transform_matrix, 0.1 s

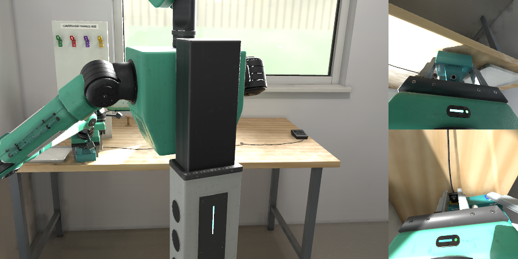R 613 186 808, 1 0 -100, -100 8 -1, 23. L 523 259 807, 44 -3 -90, 8 100 1, 80. Base. Camera -1005 425 1375, 88 -38 -29, -39 -92 2
right matrix: -0.084 -0.996 0.014 0.613 -0.996 0.084 -0.004 0.186 0.003 -0.014 -1.000 0.808; gripper: 0.023
left matrix: -0.895 0.085 0.439 0.523 0.079 0.996 -0.031 0.259 -0.440 0.007 -0.898 0.807; gripper: 0.080
base: 0.000 0.000 0.000

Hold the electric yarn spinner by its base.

right matrix: -0.083 -0.996 0.014 0.613 -0.997 0.083 -0.001 0.189 0.000 -0.014 -1.000 0.808; gripper: 0.000
left matrix: -0.895 0.086 0.439 0.524 0.080 0.996 -0.032 0.259 -0.440 0.006 -0.898 0.807; gripper: 0.060
